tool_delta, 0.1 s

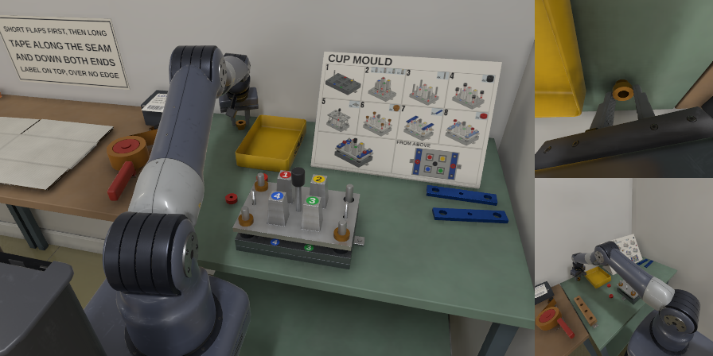R -118 654 1158, -4 93 37, -99 0 -12, 31. Base. Camera 681, -3 61 80, 100 5 0

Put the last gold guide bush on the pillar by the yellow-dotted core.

R498500495500500500469
